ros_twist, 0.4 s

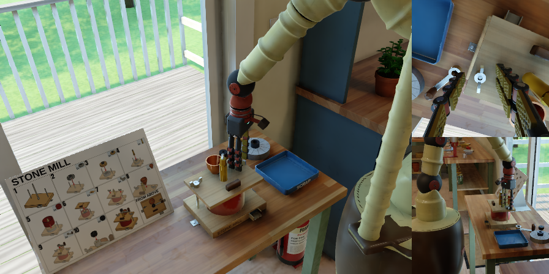R 398 375 150, 0 1 -100, -70 72 0, 54. Camera -508 666 892, 81 -16 -56, -23 -97 -5

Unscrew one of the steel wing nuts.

twist: {linear: {x: 0.000, y: -0.002, z: 0.000}, angular: {x: 0.00, y: 0.01, z: -2.11}}
gripper: {position: 0.054}
